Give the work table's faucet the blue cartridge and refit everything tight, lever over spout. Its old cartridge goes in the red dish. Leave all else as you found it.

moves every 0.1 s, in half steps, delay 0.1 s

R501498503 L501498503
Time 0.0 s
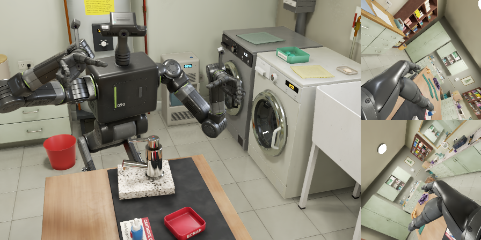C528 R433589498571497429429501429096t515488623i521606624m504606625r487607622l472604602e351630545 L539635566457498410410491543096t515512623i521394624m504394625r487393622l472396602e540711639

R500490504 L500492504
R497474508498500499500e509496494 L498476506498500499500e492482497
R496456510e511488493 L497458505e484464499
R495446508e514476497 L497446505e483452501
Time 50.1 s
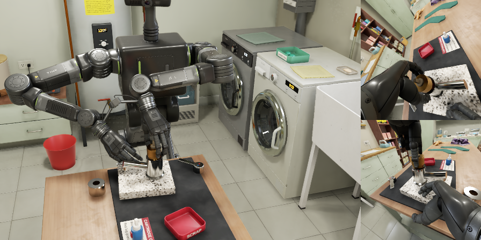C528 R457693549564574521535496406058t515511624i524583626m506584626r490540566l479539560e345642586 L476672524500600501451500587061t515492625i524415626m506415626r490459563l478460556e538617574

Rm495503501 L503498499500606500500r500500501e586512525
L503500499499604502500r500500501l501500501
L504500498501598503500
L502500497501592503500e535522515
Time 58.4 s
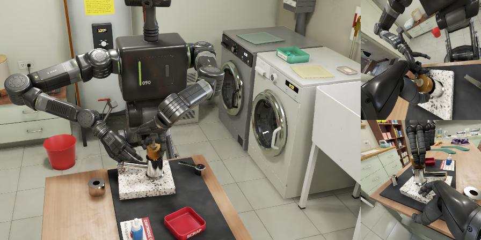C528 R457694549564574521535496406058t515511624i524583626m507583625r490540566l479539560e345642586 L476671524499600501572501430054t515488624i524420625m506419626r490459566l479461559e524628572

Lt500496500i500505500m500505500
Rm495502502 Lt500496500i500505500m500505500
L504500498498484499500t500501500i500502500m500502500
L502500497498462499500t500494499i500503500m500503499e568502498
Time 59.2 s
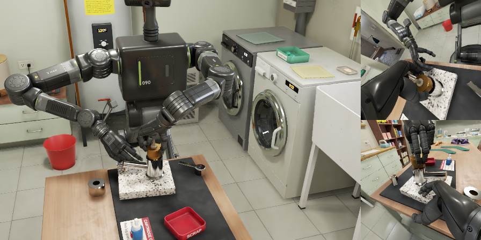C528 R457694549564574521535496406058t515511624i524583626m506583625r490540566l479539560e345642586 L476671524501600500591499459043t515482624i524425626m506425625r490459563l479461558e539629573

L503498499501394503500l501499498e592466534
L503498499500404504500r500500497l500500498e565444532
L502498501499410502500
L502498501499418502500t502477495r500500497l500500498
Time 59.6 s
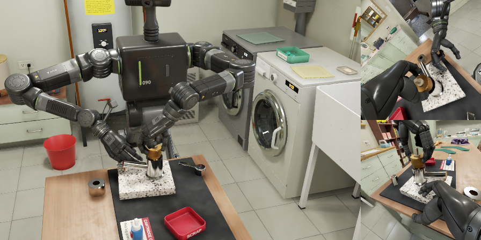C528 R457693549564574521535496406058t515511624i524583626m506583625r490540566l479539560e345642586 L476671524500600501596499529042t515482624i524425625m506425625r491460560l479460555e558622580

Rm495503502 L503498499499422502500e494416517
L503500499500424500500e476428508
L502500501500424500500m500512497r499499499l500499499e477466500
L502500501500422500500e479504489
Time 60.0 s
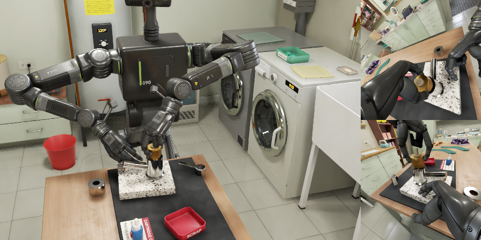C528 R457693549564574521535496406058t515511624i524583626m506584625r490540566l479539560e345642586 L477671524501600500564499577042t515482624i524425625m506426625r491460558l479460553e558606583

L501500498502416501500
L501500498502402501500r500499499l500499499
L500498500500394500500
L500500500500392500500
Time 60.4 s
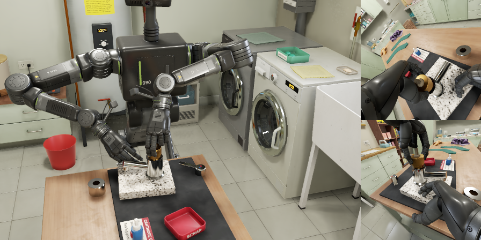C528 R457693549564574521535496406058t515511624i524583626m506583625r490540566l479539560e345642586 L477671524500600501507499600042t515483624i524425625m506426625r490459557l478459552e550605580

L501500498501402498500t501487498i499507499m500507498e418532472
L501500498501422498500t500499500i500501500m500501500e442556473
L502502501502448501500t500501500i500499500m500499500e462552481
L502500501502474501500t500501500i500498500m500498500
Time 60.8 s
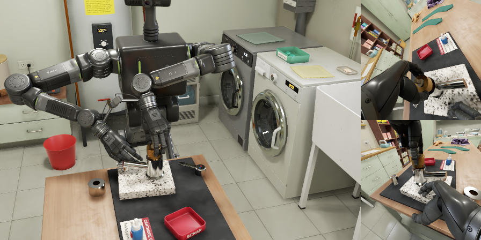C528 R457693549564574521535496406058t515511624i524583626m506584625r490540566l479539560e345642586 L476671524500600500442500582044t515484625i524425625m506425625r490458556l478459551e534609575

L502500501503502499500t501501500i500498500m500498500e504516498
L502500501501530498500t501502500i500497500m500498500e529524499
L503502499500556500500t500506500i500493500m500493500r500501502l501502502e553530502
L504502498502582501500i500493500m500493500r500502506l501502503
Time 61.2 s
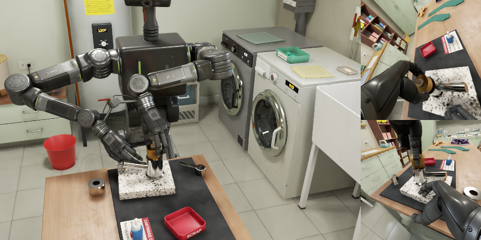C528 R457693549564574521535496406058t515511624i524583626m506584625r490540566l479539560e345642586 L476671524500600500441500581049t515486625i524422625m506423625r490458556l478459551e535615574

Rm496502501 L504500498502600501500r500501506l500501505
L503500499501608503500r500500503
L502500501499606502500m500499500r500500502l500500502e574516525
L502500501499600502500r500500502l500500502
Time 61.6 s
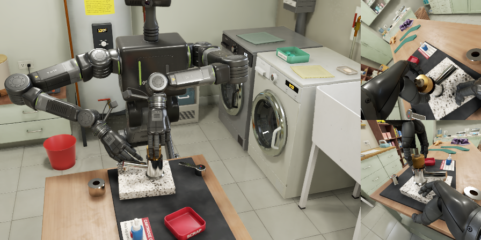C528 R457694549564574521535496406058t515511624i524583626m506584625r490540566l479539560e345642586 L476671524500600501504499600061t515491625i524416625m506416625r490460562l478460556e552619577

L501498498499596502500r500500502
Rm496502502 L502498497501590503500r500500502l501500502
L502498497501588503500r500500502
L501500498502588501500
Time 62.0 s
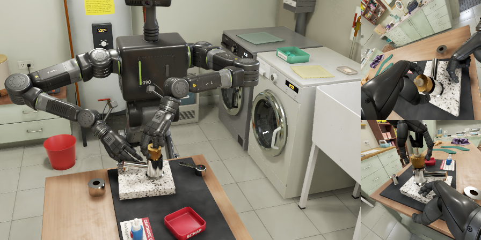C528 R457694549564574521535496406058t515511624i524583626m506584625r490540566l479539560e345642586 L476671524501600500568499573061t515491625i524416625m506415625r490460565l478461558e561624581

L501502498500590500500
Rm496502503 L501500498499592502500
L503500499499598502500e435516476
L503500499500604500500
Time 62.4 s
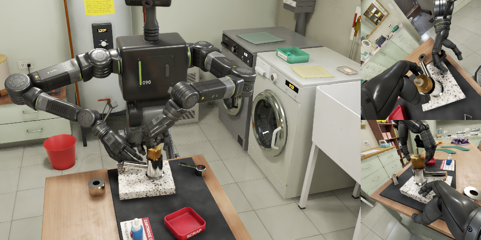C528 R457694549564574521535496406058t515511624i524583626m506583625r490540566l479539560e345642586 L476671524500600501600500509061t515492625i524416625m506415625r490460566l479461559e552633577

L501500498500606500500e384480470
L500500500500598500500t500497500i500503500m500503500e376462476
L501498498497580501500t500495500i500505500m500505500
L503498499497558501500i500505500m500505500
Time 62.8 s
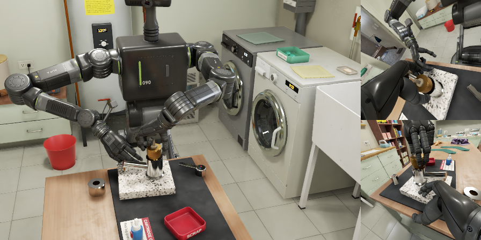C528 R457694548564574521535496406058t515511624i524583626m507583625r490540566l479539560e345642586 L476671524500600501584501446060t515491625i524416625m506416625r490460566l479461559e533629572

Rm495502502 L504500500498532499500t500496500i500505500m500505500
L504498500t500496500i500505500m500505500
L506498499t500496500i500505500m500505500
Lt500496500i500505500m500505500
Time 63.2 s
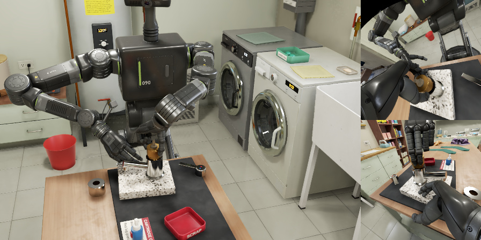C528 R457693549564574521535496406058t515511624i524583626m507583626r490540566l479539560e345642586 L476671524499600500566500425048t515485625i524423625m506423625r490460566l479461559e521627572

Rm495503501 Lt500499500i500501500m500501500
Lt501491498i499505499m500505498r500500499l500500499
L503500499500494500500t501482496i499509498m500509497r500500497l500500497
L501500498500476500500t502477495i498512497m500512496
L504500498500454500500m500511497r500500497l501500497e577504501
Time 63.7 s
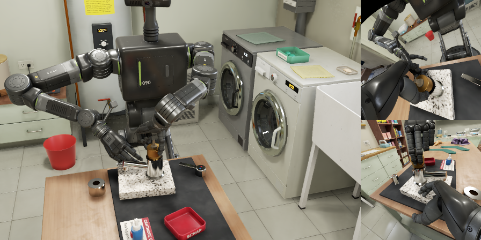C528 R457694549564574521535496406058t515511624i524583626m506584625r490540566l479539560e345642586 L476671524500600500567500426043t515483624i524426625m506425625r490460565l479461558e522627572

Rm495502502 L504498498500430500500t501477496i498513498m500513497r500500497
L503498499500412500500t501477495r500500497l501499498
L503500499501398503500r500500497l500500498e621494529
L503500499501396503500
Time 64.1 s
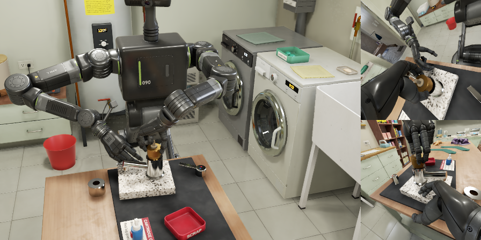C528 R457694549564574521535496406058t515511624i524583626m506584625r490540566l479539560e345642586 L476671524501600500593499464042t515482624i524426625m506425625r490460561l479460555e542629574

Rm495502502 L503498499499400502500r500499497l500500498e578458530
L503498499499410502500e551436527
L503500499499416502500
L503498499500422500500r499499499l500499499
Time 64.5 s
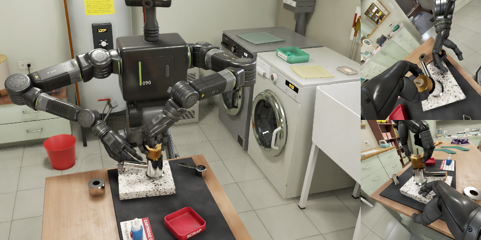C528 R457693549564574521535496406058t515511624i524583626m506584625r490540566l479539560e345642586 L476671524500600500591500541042t515482624i524426626m506425626r491459557l479460552e560616581

L503500499502424501500
L503500499502424501500e479440508
L502500501500422500500i499513497r500499499l500499499e481480497
L502500501500422500500e475506487
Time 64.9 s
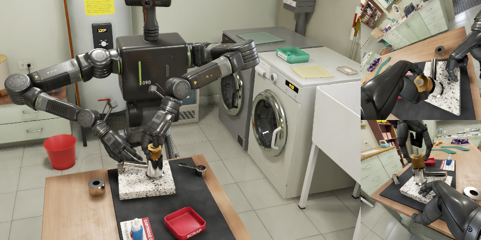C528 R457694549564574521535496406058t515511624i524583626m506584625r490540566l479539560e345642586 L476671524500600500561500579042t515482624i524426626m506425626r490458557l478459551e557606583

L503500499502412501500
L501500498502400501500
L501500498501392498500
L500500500501394498500e413506476
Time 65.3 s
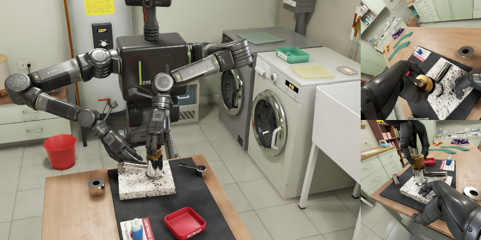C528 R457693549564574521535496406058t515511624i524583626m506583625r490540566l479539560e345642586 L477671524499600501502499600042t515482624i525426625m506425626r490458556l478458551e549605580

L500498500500410500500e429536474
L502500501500432500500e451552476
L503500499503462499500
L502502501503484499500
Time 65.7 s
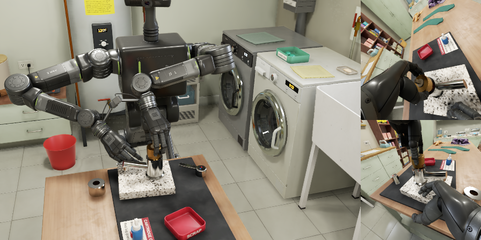C528 R457694549564574521535496406058t515511624i524583626m506584625r490540566l479539560e345642586 L476671524500600499442500581042t515482624i525426625m506425626r490458556l478458551e535610575

hold
Rm496502502
Le501510498
L501496498
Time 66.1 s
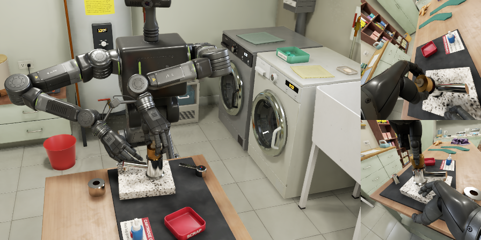C528 R457693549564574521535496406058t515511624i524583626m506583625r490540566l479539560e345642586 L477671524500600500436500577042t515482624i525426625m506425626r490458556l478458551e533611574

L503494499e501510498
L503490499e506512499
L503492499e504516498
L503496499
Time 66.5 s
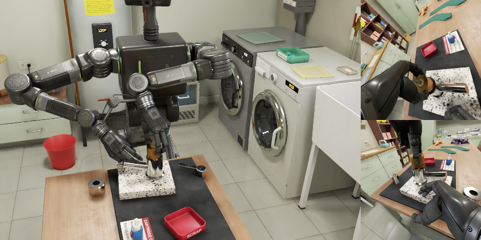C528 R457694549564574521535496406058t515511624i524583626m506583625r490540566l479539560e345642586 L477669524500600500436500577042t515483624i525426625m506425626r490458556l478458551e534615574

hold
hold
L501486498500504500500
L501468498500510500500t503471493i497515497m499515495r500499500
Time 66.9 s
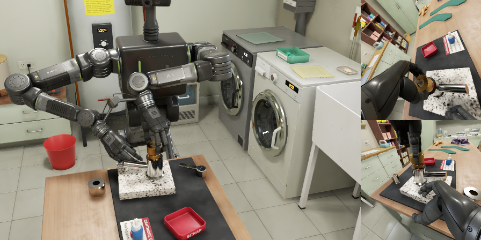C528 R457694549564574521535496406058t515511624i524583626m506584625r490540566l479539560e345642586 L477669524500600500436500577042t515483624i525426625m506425626r490458556l478458551e534615574

L503446499499516502500t504469491i497516496m499516494
L504434500499520502500
L512436507495520508500
R499516502 L522454518489514517500
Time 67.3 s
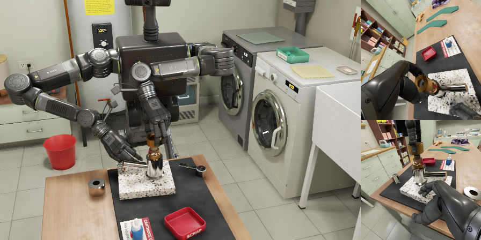C528 R457693549564574521535496406058t515511624i524583626m506583625r490540566l479539560e345642586 L477657524499600499446500584041t516482624i524426625m505426625r490457556l478458551e539609576

R499504502 L531476529486508526500e588498525
R500486500t500503500i500497500m498498501 L535496534483502532500
R505456492504504509500t500505500i500498500m500497499 L537508535481500533500t501469491
R514422485500504512500t501515499i499493500m502492498r500500498l500500498 L534514533481500533500
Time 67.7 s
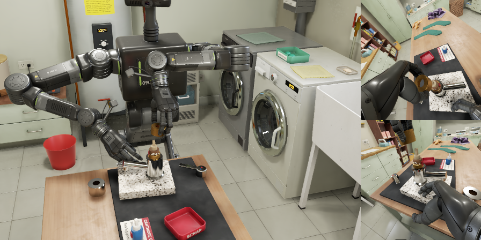C528 R457693549563574522534499406057t515511624i524583626m504584627r490540566l479539560e345641586 L481653529483598490450500587041t516482624i523426625m505426625r490457556l478458551e553610580

R523402479497504519500t502524496i499488499m501487497r500500497l501500497 L530526531481500533500
R528396475494506525500t500496500i500501500m501500500r500500501l500500501 L522540528481500533500
R531396473492506528500i501505500r500500502l500500502 L515560521481500533500
R532398468494506529500 L508578517481500533500e545586530
